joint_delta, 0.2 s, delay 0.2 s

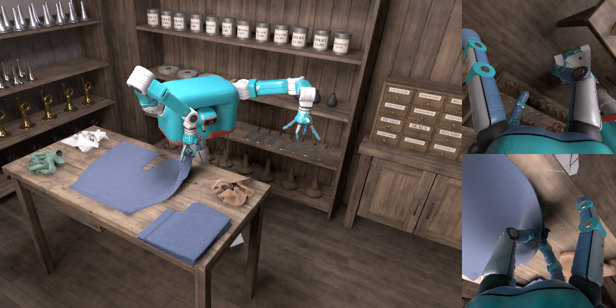R joints 131 52 -122 139 105 -46 66, 287 -164 900, -1 0 -100, 89 46 -1, 1, tips 0 -12 122, 75 0 122, 0 2 123, -76 0 121. L joints 95 63 -72 77 -79 99 -30, 541 321 1019, 0 0 -100, 42 -91 0, 55, tips 0 34 123, 95 0 110, 0 -34 123, -95 0 110. Torso joints 369. Base. Camera 1670 -740 1774, -75 44 -50, 49 87 3

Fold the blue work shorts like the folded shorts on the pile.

R499503499500500499497499t500524483i500500500m500467466r500500500 L500496499497499500501501i502500499m500500500r498500499 B502508389
